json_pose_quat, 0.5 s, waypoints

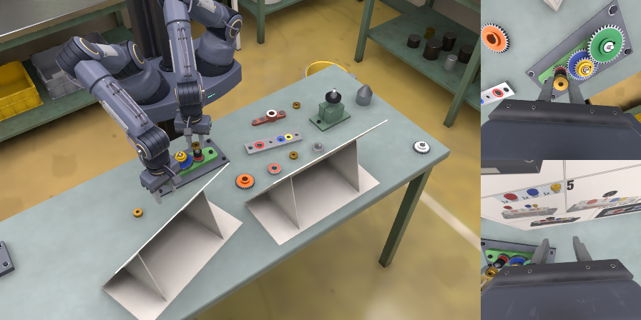R 544 -310 982, 0 0 -100, 25 -97 0, 47. L 391 -123 952, 0 0 -100, -65 -76 0, 29. Base. Camera 1388 -551 2091, -56 34 -75, 54 84 -3
{"right": {"position": [0.544, -0.310, 0.982], "rotation": [0.001, -0.992, -0.128, 0.001], "gripper": 0.047}, "left": {"position": [0.391, -0.123, 0.952], "rotation": [0.001, 0.937, -0.349, 0.003], "gripper": 0.029}, "base": [0.000, 0.000, 0.000]}

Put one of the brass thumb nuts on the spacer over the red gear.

{"left": {"position": [0.390, -0.122, 0.942], "gripper": 0.000}}
